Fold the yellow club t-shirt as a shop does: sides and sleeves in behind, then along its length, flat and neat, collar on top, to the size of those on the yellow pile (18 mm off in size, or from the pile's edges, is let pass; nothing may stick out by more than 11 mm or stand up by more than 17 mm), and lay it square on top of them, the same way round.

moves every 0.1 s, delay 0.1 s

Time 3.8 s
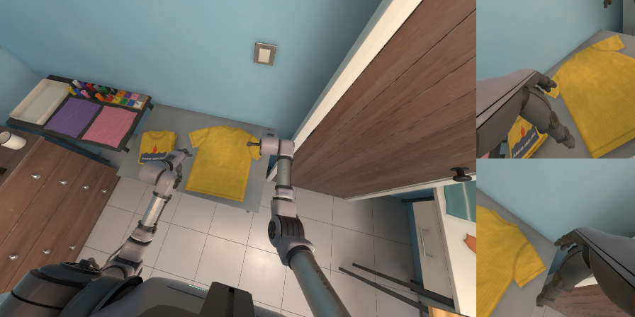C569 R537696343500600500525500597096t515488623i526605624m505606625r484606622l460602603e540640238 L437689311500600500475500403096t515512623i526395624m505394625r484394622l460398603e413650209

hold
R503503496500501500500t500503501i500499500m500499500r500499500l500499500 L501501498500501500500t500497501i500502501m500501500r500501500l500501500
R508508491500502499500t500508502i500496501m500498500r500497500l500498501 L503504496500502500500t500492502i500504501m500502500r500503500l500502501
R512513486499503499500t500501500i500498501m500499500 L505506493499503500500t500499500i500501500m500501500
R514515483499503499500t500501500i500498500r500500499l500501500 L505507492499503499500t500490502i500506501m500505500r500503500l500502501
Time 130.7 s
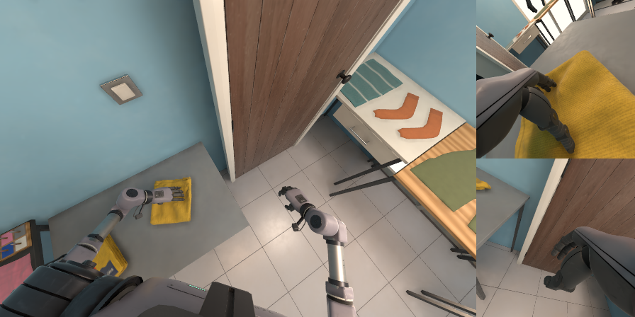C568 R557692275487599503467493594044t515517624i523576626m505577626r487577622l466577610e575641172 L411720277501600501403501475096t514516620i526393623m505393625r484394622l461400604e382625211

Lm500502500
L500502498499501501500i500502501
L499503497499505501500
L498503496499508501500i500502501
L498502495500510501500i500502501
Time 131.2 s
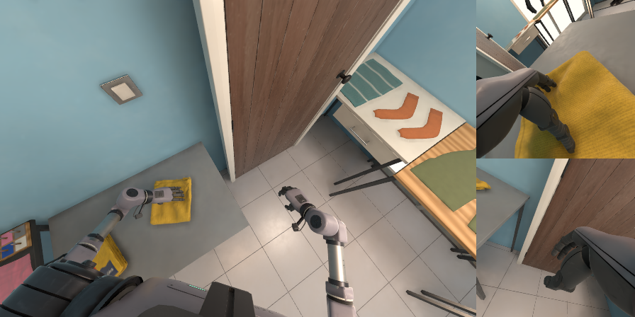C568 R557692275487599503467493594044t515517624i523576626m505577626r487577622l466577610e575641172 L411720276501600500402501479096t515516620i526393624m505393625r484394622l461400604e382625212

L498503494500511501500
L498503494499512501500i500503501
L498503495499512501500m500502501
L498503494499513501500t499500500
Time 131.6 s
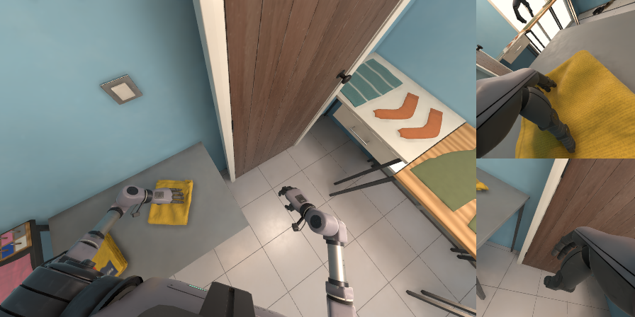C568 R557692275487599503467493594044t515517624i523576626m505577626r487577622l466577610e575641172 L410720275501600500400501494096t515516620i526394624m505394625r484394622l461400604e383626215

L498503494499513501500
L498503494499513502500
L498503494500514502500
L498503493500515501500
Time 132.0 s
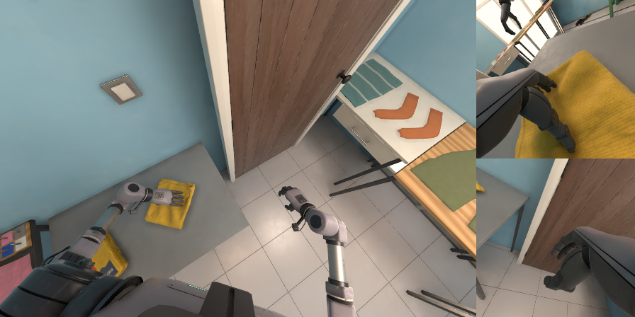C568 R557692275487599503467493594044t515517624i523576626m505577626r487577622l466577610e575641172 L410720274501600500401501512096t515516620i526394624m505394625r484394622l461400604e383626217

L497503493499515501500
L497503493499515502500
L498503493500515502500m500501501
L498503493500515502500
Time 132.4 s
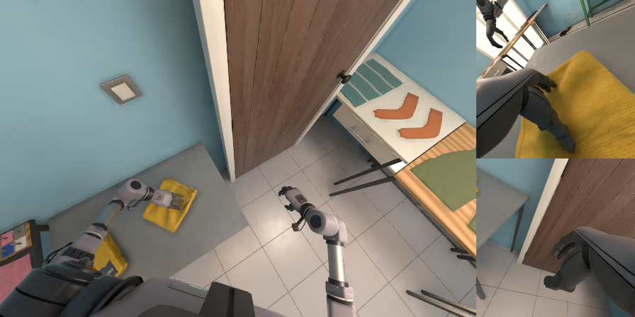C568 R557692275487599503467493594044t515517624i523576626m505577626r487577622l466577610e575641172 L409720272501600500405501532096t515516620i526394624m505394625r484394622l461400604e384627220

L498503493500516501500
L497503493500516501500m500500501
L497503493500516502500t499500500
L497503494500516502500m500499500
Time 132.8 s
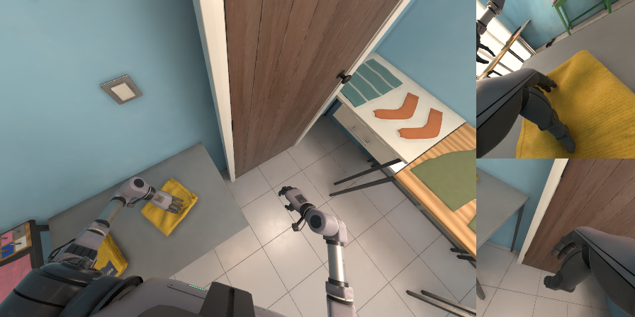C568 R557692275487599503467493594044t515517624i523576626m505577626r487577622l466577610e575641172 L408720270502600500415501552096t515516620i526394624m505394626r484394622l461400604e385628222

L498503494500516502500
L497503493500517502500
L497503492500517502500i500502500
L497503493500516501500
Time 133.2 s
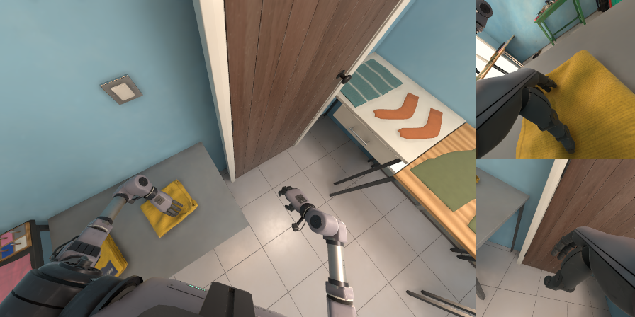C568 R557692275487599503467493594044t515517624i523576626m505577626r487577622l466577610e575641172 L407720268501600500429501570096t514516620i526394624m505394625r484394622l461400604e386629224

L498503494500517501500i500503501
L498502494500517502500i500504501
L498503493501517502500i499506502
L497503493501517501500i499506502
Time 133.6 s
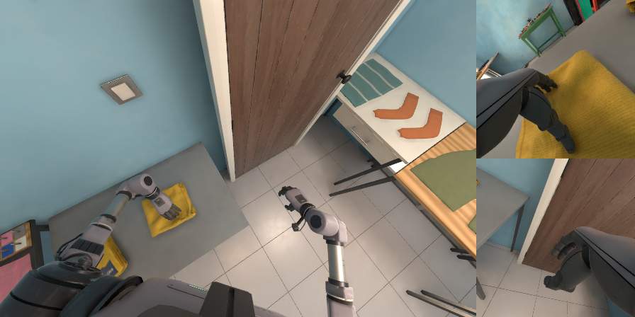C568 R557692275487599503467493594044t515517624i523576626m505577626r487577622l466577610e575641172 L407720266501600499447501585096t514516620i526396624m505394626r484394622l461400604e388630224

L497503493500516501500i499506502m500499500
L497503494500516501500i499507501
L497502494501516501500i499506501
L497503494501517501500i499506501
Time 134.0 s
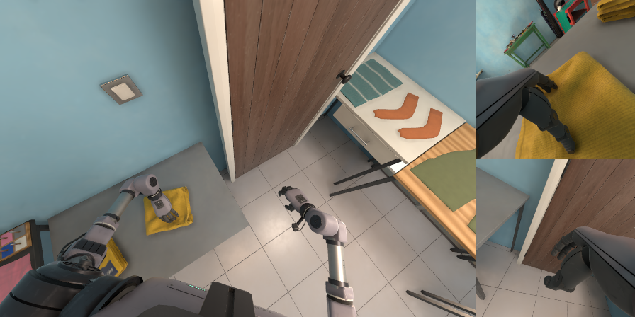C568 R557692275487599503467493594044t515517624i523576626m505577626r487577622l466577610e575641172 L406720264501600499465501594096t514517620i525399625m505395625r484394622l461400604e389631224

L497503494501516501500m500498499
L498502494501516501500i499506501m500497499
L497503494501516501500i499506502
L497503494501516501500i499506502m500496500
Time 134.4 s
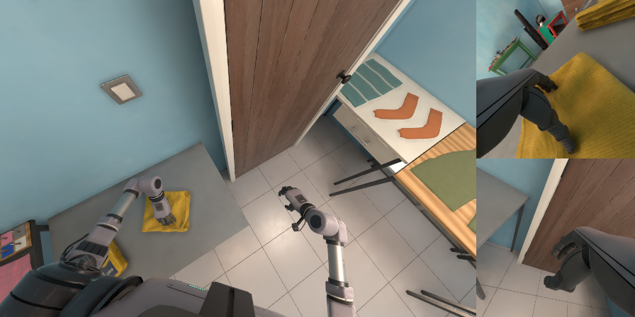C568 R557692275487599503467493594044t515517624i523576626m505577626r487577622l466577610e575641172 L405720262501600499487501599096t514517620i525401626m505395625r484394622l461400604e390632223

L497502495501515501500i499506501
L497503494501515501500
L497503495501514500500t500499501
L497502496501514500500i500503501
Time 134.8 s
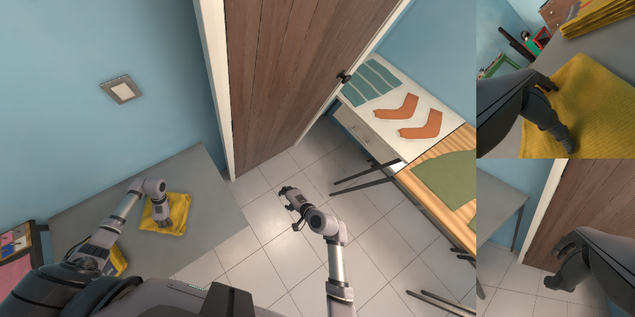C568 R557692275487599503467493594044t515517624i523576626m505577626r487577622l466577610e575641172 L405720259500600499511501599096t514517620i525405627m505393625r484394622l461400604e391633220

L497502495502514500500t501499500
L498503495502514500500
L498503495501513500500i500502500
L498503496501513500500i500501500
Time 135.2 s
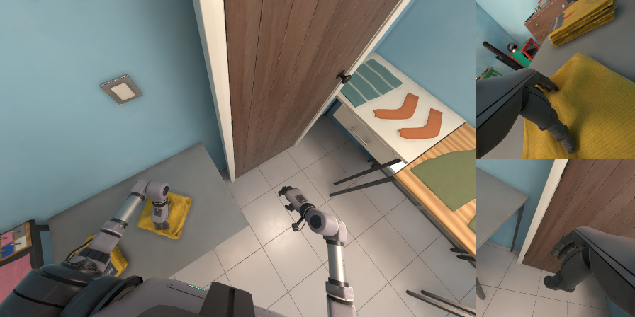C568 R557692275487599503467493594044t515517624i523576626m505577626r487577622l466577610e575641172 L404719258500600499528501596096t515516620i525406627m505393625r484394622l461400604e391633218

L497503496501512500500t500498502i500501500
L497502495501512500500t500497503i500500501
L498502496501512500500t500497503
L498503496501511500500t500497501i500499500
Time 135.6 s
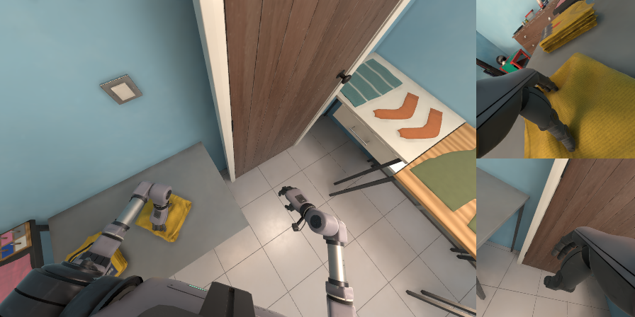C568 R557692275487599503467493594044t515517624i523576626m505577626r487577622l466577610e575641172 L403719256500600499546501589096t515514622i525405627m505393625r484394622l461400604e392633214

L498503496501510499500i500499499m500499500
L498502497501507499500i500498499
Li500497499
Lt499499501i500497499
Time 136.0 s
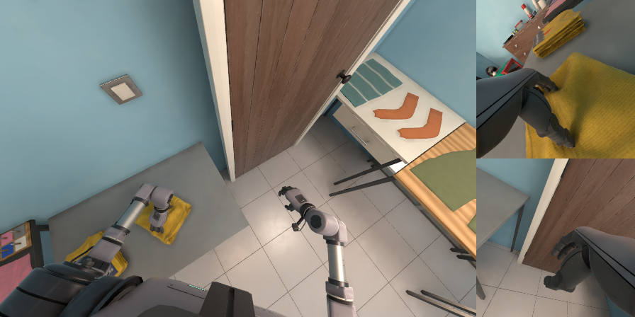C568 R557692275487599503467493594044t515517624i523576626m505577626r487577622l466577610e575641172 L403719255500600499555501583096t516512623i525403626m505393625r484394622l461400604e393633212

L499503499501500500500
hold
Li500499500
L500502499i500501500m500501500
